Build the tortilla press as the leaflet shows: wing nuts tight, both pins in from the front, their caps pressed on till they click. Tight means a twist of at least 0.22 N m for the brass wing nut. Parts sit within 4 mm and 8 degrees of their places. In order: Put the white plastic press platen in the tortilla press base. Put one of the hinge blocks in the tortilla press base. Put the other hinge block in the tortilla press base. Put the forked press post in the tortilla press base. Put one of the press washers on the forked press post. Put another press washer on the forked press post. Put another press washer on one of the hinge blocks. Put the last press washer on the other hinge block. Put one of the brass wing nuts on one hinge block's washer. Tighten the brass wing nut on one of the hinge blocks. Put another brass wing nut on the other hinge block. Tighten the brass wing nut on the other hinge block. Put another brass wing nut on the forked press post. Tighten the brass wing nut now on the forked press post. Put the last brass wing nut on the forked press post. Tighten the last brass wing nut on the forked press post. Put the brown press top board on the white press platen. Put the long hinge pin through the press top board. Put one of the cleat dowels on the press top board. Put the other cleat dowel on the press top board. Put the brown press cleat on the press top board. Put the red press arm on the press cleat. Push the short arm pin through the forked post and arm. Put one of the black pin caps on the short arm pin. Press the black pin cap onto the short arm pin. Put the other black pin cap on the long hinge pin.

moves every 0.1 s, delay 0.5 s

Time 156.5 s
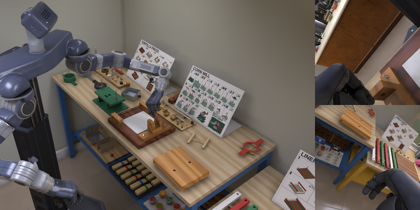C533 R417740454500600500593500538044t515517624i524577625m506577626r490540566l479539559e324709466 L499752618521595476574500567000t521455581i517451625m506456575r490460567l477461560e442695677

L501501528501482503500
L501502528501482503500e484498508
L500502528501482503500e485495508
L501502528501482503500
L501503528501482503500
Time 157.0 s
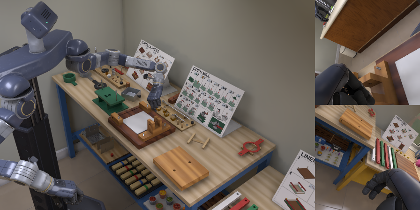C533 R417740454500600500593500538044t515517624i524577625m506577626r490540566l479539559e324709466 L500752633522597487549500587000t521456580i517452624m506456575r490460567l478461560e433695683

L501505527501482503500
L501506527501482503500
L502506527500482503500
L502507528500482503500e491500502
L501508527500482503500e492500502
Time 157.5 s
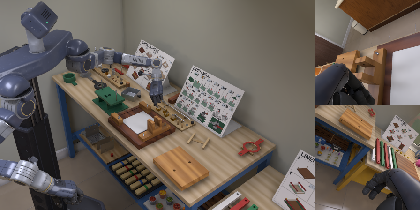C533 R417740454500600500593500538044t515517624i524577625m506577626r490540566l479539559e324709466 L501754649519598496516501599000t521456580i517452624m506456575r490460567l478461560e424695687

L501509527500482503500e492500502
L501510526499482503500
L501511526499482503500
L501513525499482503500
L501514525499483503500
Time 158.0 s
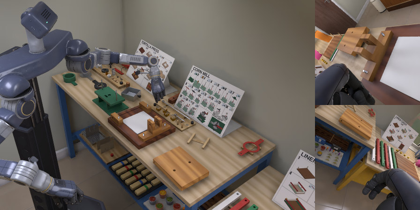C533 R417740454500600500593500538044t515517624i524577625m506577626r490540566l479539559e324709466 L502758664513599502482500598000t521456580i517452624m506456575r490460567l478461560e419696688

L501514525499482502500
L501516523499482502500e498505499
L501517522498482502500e500503499
L501517522498482502500e501505498
L500515519498484502500e501508497
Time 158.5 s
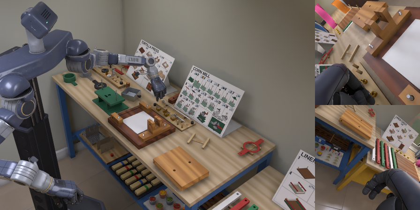C533 R417740454500600500593500538044t515517624i524577625m506577626r490540566l479539559e324709466 L503765678506600503450500587000t521456580i517452624m506456575r490460567l478461560e416698688

L500513515499488501500
L500508509500493500500
L499502503500497500500
hold
L499499500
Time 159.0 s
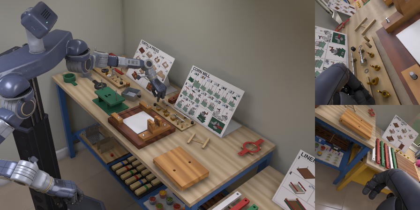C533 R417740454500600500593500538044t515517624i524577625m506577626r490540566l479539559e324709466 L503774690501600500424500565000t521456580i517452624m506456575r490460567l478461560e416702686

hold
L499505500
L498514499
L498520499
L498519500
L498514500
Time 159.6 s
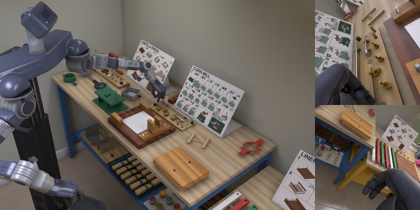C533 R417740454500600500593500538044t515517624i524577625m506577626r490540566l479539559e324709466 L503776693500600500420500560000t521456580i517452624m506456575r490460567l478461560e416703686

hold
hold
hold
Li500498501
L499501500
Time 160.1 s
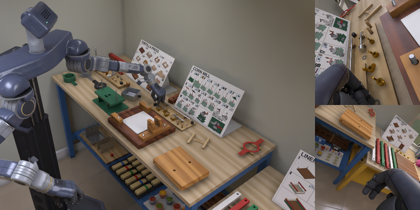C533 R417740454500600500593500538044t515517624i524577625m506577626r490540566l479539559e324709466 L503784692500600500420500560000t521456580i517452624m506456575r490460567l478461560e418708683

hold
hold
Li499497501
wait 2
L495500499i499497501
L491500498
L490500497
L490500497
L490500497
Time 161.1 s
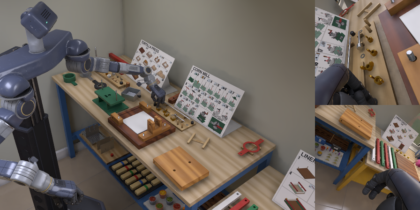C533 R417740454500600500593500538044t515517624i524577625m506577626r490540566l479539559e324709466 L503785692500600500420500560000t521456580i517453624m506456575r490460567l478461560e418708683

L490499497
L492494498i500501500
L495487499
L498481500i500501500
L499478500i500501500e495487507
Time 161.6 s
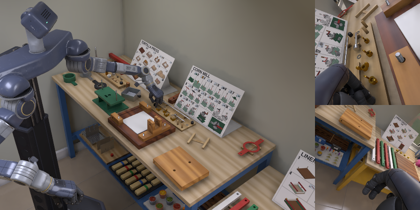C533 R417740454500600500593500538044t515517624i524577625m506577626r490540566l479539559e324709466 L499785691500600500420500560000t521456580i517450625m506456575r490460567l478461560e412708684

L499485500
hold
hold
hold
Lt500500502i499497501
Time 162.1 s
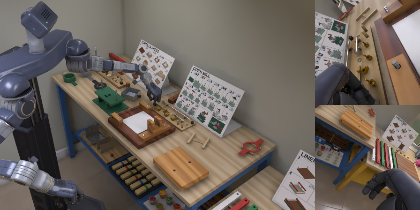C533 R417740454500600500593500538044t515517624i524577625m506577626r490540566l479539559e324709466 L497778690500600500420500560000t521456580i517451625m506456575r490460567l478461560e408705686

Lt499502518i498483504
Lt497519538i497462504
Lt496542541i499456501l501500500
Lt496552525i500461496
Lt498538507i501475495l501500500
Lt499519498
Lt499508498
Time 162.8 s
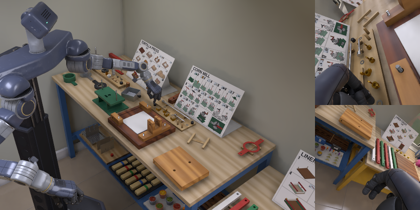C533 R417740454500600500593500538044t515517624i524577625m506577626r490540566l479539559e324709466 L497777690500600500420500560000t520456590i516443627m506456575r490460567l478461560e408704687

hold
L499499500500499500500t500488501i500508502
Lt500484501i499511502
L500499500500498500500t500487501i499511501
L500499500500497500500t500492496i500512495
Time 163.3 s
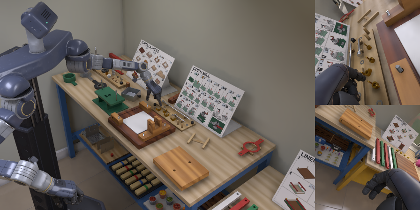C533 R417740454500600500593500538044t515517624i524577625m506577626r490540566l479539559e324709466 L497777690500600500420500560069t515509624i515395624m506456575r490460567l478461560e408704687

L500499500500497500500t500491490i500510491
L500500500500497500500t501489483i501513483
L500500501500497499500t501492485i501511486
L500500500500496499500t501490491i502510491
L500500500500496500500t500489497i501510498
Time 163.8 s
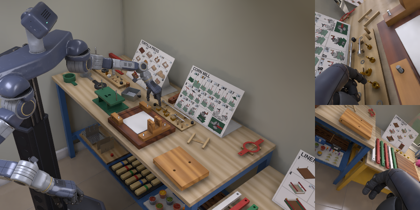C533 R417740454500600500593500538044t515517624i524577625m506577626r490540566l479539559e324709466 L497777690500600500419500558051t515497624i515406626m506456575r490460567l478461560e407704687

L500501500500496500500t501489499i501512500
L501501500500495499500t501491499i501510500
L500502500500495499500t501494500i501505500
L499502500500496500500i500503500
L499501499500496500500t500502500r500500499
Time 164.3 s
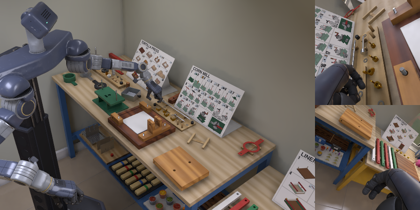C533 R417740454500600500593500538044t515517624i524577625m506577626r490540566l479539559e324709466 L498777690501600500415501553026t517482607i517426608m506456575r490460567l478461560e406705687

L500501500500496499500i501505498m500500498r500500498l500500498
L500501500500496499500t500498500i500501500m501500500r500500499l501500500
L499501500500496500500t500498499i500502499m500500499l501500500
L499500500500497500500t500498500i499498501m500500501r500500501
L499500500499497500500t500498500i500499500
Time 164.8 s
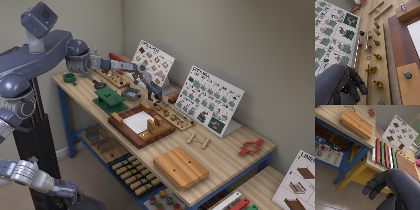C533 R417740454500600500593500538044t515517624i524577625m506577626r490540566l479539559e324709466 L498778690501600500411501546009t518470607i518436608m506457574r490460567l478461560e404705686

Le500496501
L499500500500498499500t500499500
L500500501e500495502
L499501500500499500500
hold
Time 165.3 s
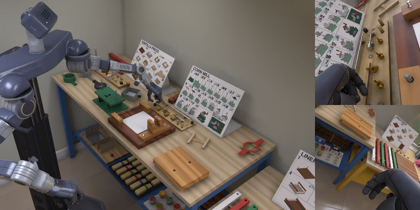C533 R417740454500600500593500538044t515517624i524577625m506577626r490540566l479539559e324709466 L498779690501600500408501539008t517470606i518438608m506457574r490460566l479461559e403706686

L499499500
hold
hold
L499511500
L499522500
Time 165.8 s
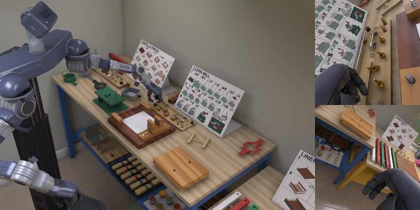C533 R417740454500600500593500538044t515517624i524577625m506577626r490540566l479539559e324709466 L499779690502600499407502537007t517469606i518438608m506457574r490460566l479461559e403704687

L499524499
L499520500
L499511500
hold
hold
hold
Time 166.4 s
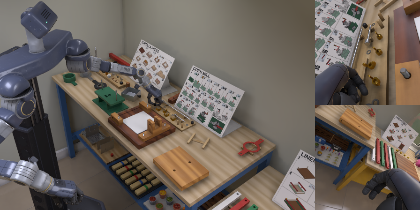C533 R417740454500600500593500538044t515517624i524577625m506577626r490540566l479539559e324709466 L498786690502600499407502537007t517469606i518438608m506457574r490460566l479461559e405708685

L499500500
L499501500
L499501500
hold
L499501500
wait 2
Lt500496501i500504501
hold
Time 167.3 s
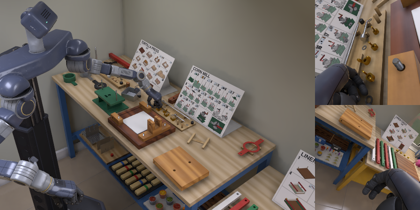C533 R417740454500600500593500538044t515517624i524577625m506577626r490540566l479539559e324709466 L498790690502600499407502536006t517469606i518438607m506457574r490460566l479461559e406710683

Lt500496500i500505500
Lt500497500i500505500
Lt500501499i500502499
Lt501499498i501504498m500500498r500500498l500499498
Lt501498498m500500497r500500497l500500497
Lt501496498m500500497
Lm500500497r500500497l500500498
Lm500500497r500500497l501499498
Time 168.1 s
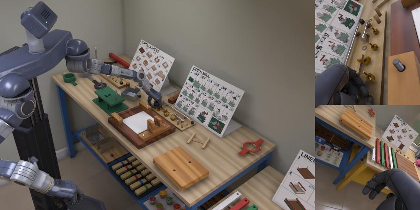C533 R417740454500600500593500538044t515517624i524577625m506577626r490540566l479539559e324709466 L499789690502600499407502536002t517466607i518441608m506457574r490460566l479461559e406710683

hold
L498499500m500500497r500500497l500499498
L498497500
L499492500t500497499m500500497r500499498l500500498
L500487500
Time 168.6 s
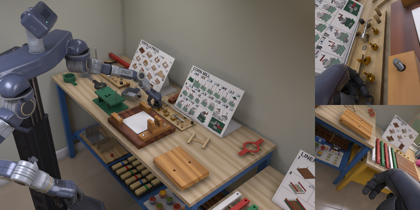C533 R417740454500600500593500538044t515517624i524577625m506577626r490540566l479539559e324709466 L499790690502600499407502536002t518466606i519441608m506457570r490460562l479461556e406711683

L501479495500502499500i501504498m500499498r499499499l500499498
L502469486500503500500e496481510
L505465475500504500500i500504499r499499499e499475512
L507470465500505500500
L509477457500506501500l500500501
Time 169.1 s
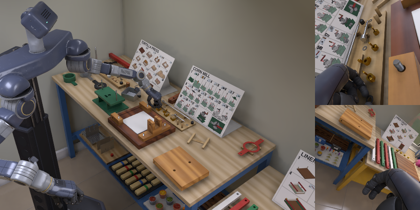C533 R417740454500600500593500538044t515517624i524577625m506577626r490540566l479539559e324709466 L498787690502600499407502536002t518466606i519441608m506457566r491459559l479460553e405709684

L511482453500506501500i501503498m500500501
L511487452500506500500t500498499m500500502r500500501l501501502e518487503
L511491451500506500500r500500502
L511494451500505500500m500500502
L512496450500505500500i500502499l500500501
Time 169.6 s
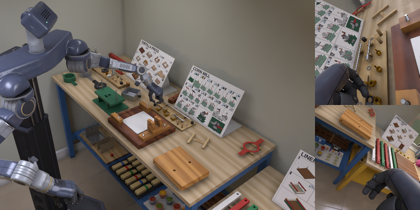C533 R417740454500600500593500538044t515517624i524577625m506577626r490540566l479539559e324709466 L501772678502600500410502543003t518467606i518442608m506456565r490458558l478459552e405699689

L511499451500506500500e531494494
L511503452500506500500
L510506458500505500500
L507509468500504500500
L503507481
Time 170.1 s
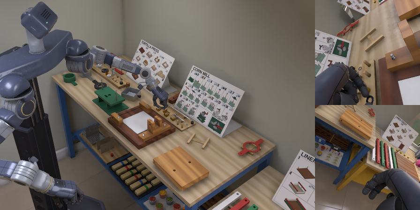C533 R417740454500600500593500538044t515517624i524577625m506577626r490540566l479539559e324709466 L508767651501600500415501552003t518467607i519442608m506456567r490458560l479460554e418694689

L500503492
hold
L499499501
hold
L500501501
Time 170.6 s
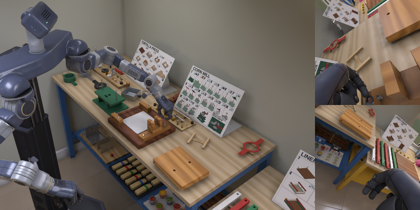C533 R417740454500600500593500538044t515517624i524577625m506577626r490540566l479539559e324709466 L514770629500600500420500560003t518467607i518442608m506456567r490458560l478459554e431694684

L501505502
L501507503
L500507502
L499506501e503501498
L499505500
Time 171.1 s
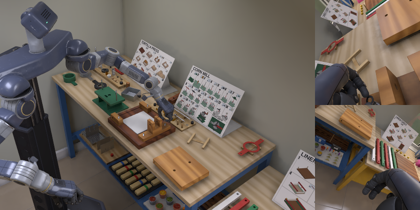C533 R417740454500600500593500538044t515517624i524577625m506577626r490540566l479539559e324709466 L514770628500600500420500560003t518467607i518442608m506456567r490458560l478459554e431695684

L500503500
L500503500
L500502500
L500502500
L500502500
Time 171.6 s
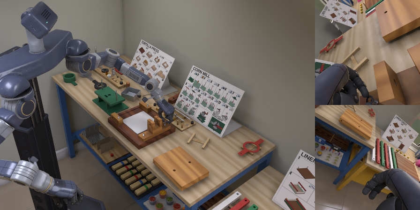C533 R417739454500600500593500538044t515517624i524577625m506577626r490540566l479539559e324709466 L514774629500600500420500560003t518467607i518442608m506456567r490458560l478459554e432696683

L499503500
L499504501
L499506501
L499505500
hold
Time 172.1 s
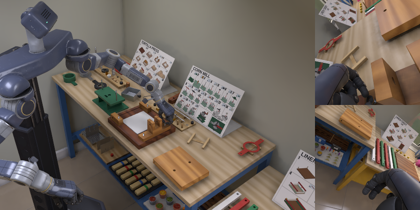C533 R417740454500600500593500538044t515517624i524577625m506577626r490540566l479539559e324709466 L515776629500600500420500560003t518467607i518442608m506456567r490458560l478459554e432698682

hold
hold
Lt500499499
Lt501500500i500501500
Lt500502500i500498500
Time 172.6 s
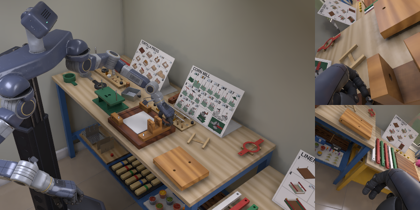C533 R417740454500600500593500538044t515517624i524577625m506577626r490540566l479539559e324709466 L515778629500600500420500560003t518467606i518442608m506456567r490458560l478459554e432699682

Lt500503500i500497500
Lt499505501i499494500m500500501r500500501
Lt499502500m500501504r500500502l500500502
Lt500501500m500501505
Lm500500505r500500502
L499495501m500500502r500500502l500500502
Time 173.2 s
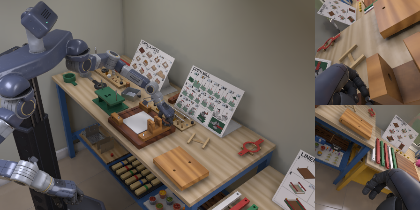C533 R417740454500600500593500538044t515517624i524577625m506577626r490540566l479539559e324709466 L515778628500600500420500560005t518468606i518441608m506456567r490458560l478459554e432699682

L499488501m500500502r500500502
L499483500r500500502
L499482500l501500501
L499487500r500501501e501491503
L499494500r500501501e502495501
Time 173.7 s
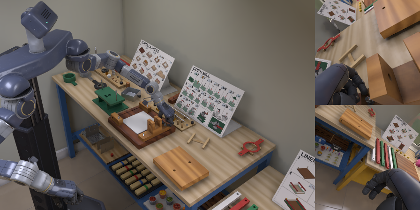C533 R417740454500600500593500538044t515517624i524577625m506577626r490540566l479539559e324709466 L515778629500600500420500560010t518471607i517436608m506457573r490458562l478460557e432699682

Ll500501501e502498500
Lr500501501
hold
L500499507501502499500t500498499i500502499l501500500
L502499520502505498500t500496498i501504498m500500498r500500498l501500498
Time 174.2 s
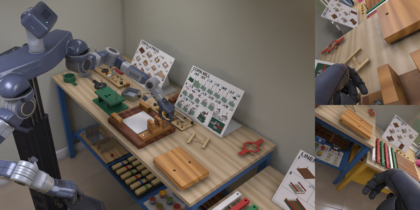C533 R417740454500600500593500538044t515517624i524577625m506577626r490540566l479539559e324709466 L515771629501600500420500560009t518471607i517436608m506457574r490459565l478460558e432695683

L503500533504508496500t500499499i500502499m500499500r500499500l501500500
L504501543505510494500t500497499i500503499m500500498r500500498l500500499
L505502548506512493500t500501501i500499501m500500502r500500501l500500501e485512501
L505503549506512492500r500500501e489510500
L505503543505511493500
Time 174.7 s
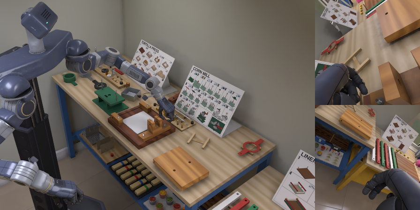C533 R417740454500600500593500538044t515517624i524577625m506577626r490540566l479539559e324709466 L515771632502600502422500563007t518469606i518437607m506457574r490460565l479461559e430695684

L503503533504509495500
L501502521503506496500
L500500509
hold
hold
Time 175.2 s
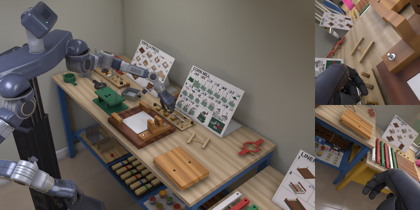C533 R417740454500600500593500538044t515517624i524577625m506577626r490540566l479539559e324709466 L519772657515598510437502577006t518469606i518437608m506457574r490460566l479461559e423701684

hold
L499500500 B498504500
B492514501
B484528501
B478539502
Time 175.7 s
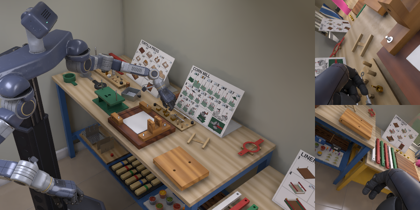C533 R417740454500600500593500538044t515517624i524577625m506577626r490540566l479539559e324709466 L519773662519597511441502581007t518469606i518437608m506457575r490460566l479461559e422703684

B476544502
B477542502
B482534502
B489520501
hold
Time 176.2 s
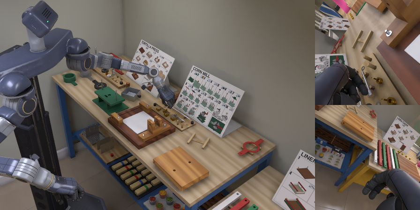C533 R416740465500600500592500538044t515517624i524577625m506577626r490540566l479539559e323709478 L518772674519597512441502580007t518469606i518437608m506457575r490460566l479461559e420704696

hold
hold
hold
hold
hold
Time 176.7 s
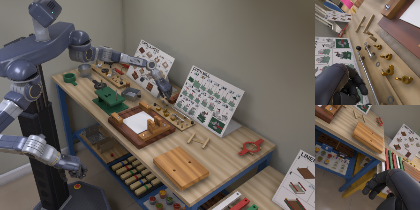C533 R414739484500600499592500539044t515517624i524577625m506577626r490540566l479539559e322709495 L515773694519598511440503580007t518469606i518437608m506457575r490460566l479461559e418703713

hold
hold
hold
L499508499
L499519500
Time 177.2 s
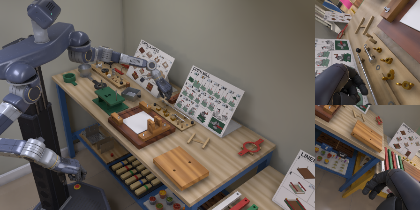C533 R415739483500600499592500539044t515517624i524577625m506577626r490540566l479539559e322709494 L515773692519597511440502580007t518469606i518437608m506457575r490460566l479461559e418703713

L499528501
L499532501500499500500
L500527499e505512491
L500518499
L499508500
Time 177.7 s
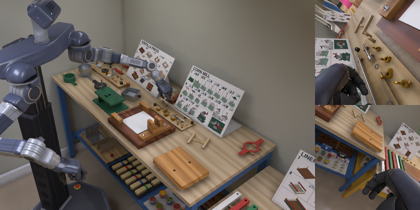C533 R415740483500600500592500539044t515517624i524577625m506577626r490540566l479539559e322709494 L516777692519597511440502580007t518469606i518437608m506457575r490460566l479461559e419706711

hold
hold
hold
L499500500
hold
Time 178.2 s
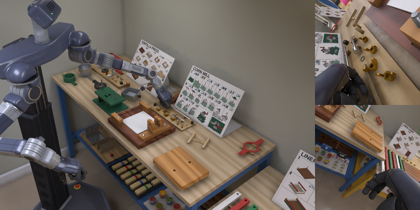C533 R415740483500600500592500539044t515517624i524577625m506577626r490540566l479539559e322709494 L516789692519598512440502580007t518469606i518437608m506457575r490460566l479461559e421712707

L499500500
L499501500
Li499500500
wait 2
Lt500495501i500504501
hold
Lt500496500
Lt500498500i501505500
Lt500501499i500502499m500500499
L499501501t501499498i501504498m500500497r500500497l500500498
hold
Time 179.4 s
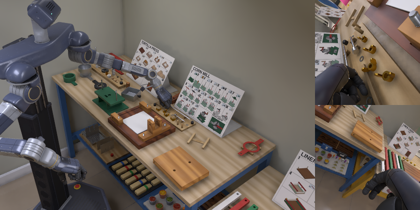C533 R415740483500600500592500539044t515517624i524577625m506577626r490540566l479539559e322709494 L516789692519597512439502580004t517467606i518439608m506457575r490460566l479461559e421712707

Lt501496498i501504499m500500497r500500497l501500497
Lt500496498m500500497r500500497
Lm500500497l501499498
Lm500500497r500500497l500500498
L499499501
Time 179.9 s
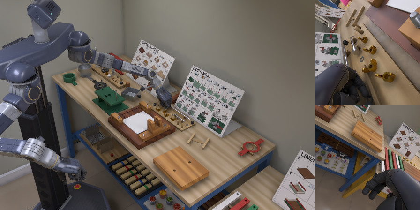C533 R415740483500600500592500539044t515517624i524577625m506577626r490540566l479539559e322709494 L516789692519597512440502580002t518467606i518441607m507457573r490460564l478461558e421712707

L499496501m500500497r500499497l500500498
L499491501t500497499i500503498
L499485500i500502499m500499498r500498499l500499499
L498474497500501499500i500501500m500499500r500499501l500499500
L496463493501503500500t500499502i500502502m500500509r500501508l500501507e495479513
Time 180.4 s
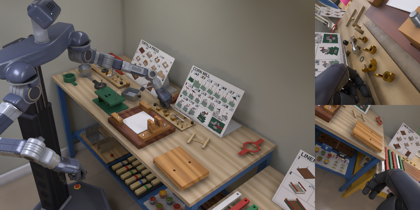C533 R415740483500600500592500539044t515517624i524577625m506577626r490540566l479539559e322709494 L516789692519597512439502580002t518466606i519441608m507457568r490460560l479460555e421712707

L497472494501503500500t499497501i500503501e498484509
Li500504500e500494503
L499499500t500496500
Lt500496500i500502500
hold
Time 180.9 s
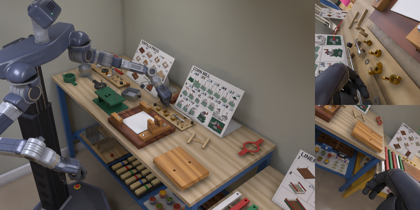C533 R415740483500600500592500539044t515517624i524577625m506577626r490540566l479539559e322709494 L515780691520597512440502580000t518463605i519445607m507456566r490458559l478459553e419706711

L504499493499497500500t500499500i500499500
L510499484499493501500t500504500i499495499
L517500475498489503500t500509501i499491499
L523500469497486504500t500509500i499491500e528489493
L525500466496484503500e532487491
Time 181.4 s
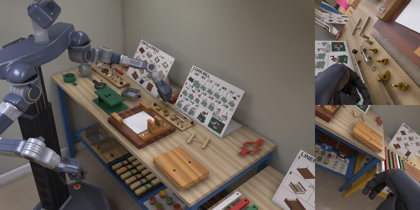C533 R415740483500600500592500539044t515517624i524577625m506577626r490540566l479539559e322709494 L515775690520597512442502581000t517459607i519447608m507457574r490460566l478461560e418705712

L525500465496484503500i500498500
L525500466496484502500
L524500466496483502500
L524501465496483502500
L525502465495484502500e534492473
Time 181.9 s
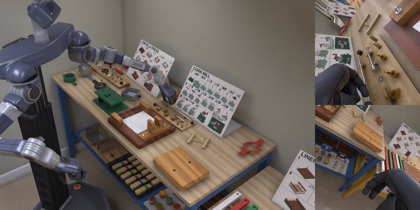C533 R415740483500600500592500539044t515517624i524577625m506577626r490540566l479539559e322709494 L523776678513599511428501569005t517467607i518438608m507456575r490460566l478461560e430701709

L524503466495484501500
L523504468495484501500
L519505472496486501500
L514504479497489501500
L508502489498494500500
